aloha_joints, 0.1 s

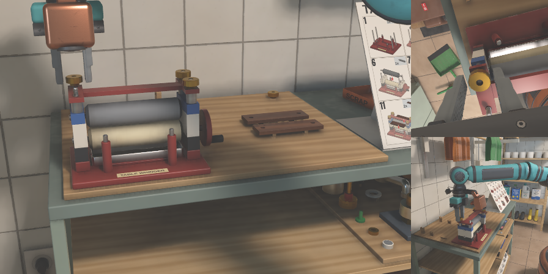R joints -34 30 62 0 88 -140, 801 495 932, 1 0 -100, -10 -99 0, 36. Camera -106 592 1149, 88 -32 -35, -35 -94 -1
[-0.591, 0.523, 1.078, -0.004, 1.531, -2.448, 0.33]

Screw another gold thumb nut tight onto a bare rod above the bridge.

[-0.590, 0.523, 1.080, -0.002, 1.530, -2.893, 0.33]
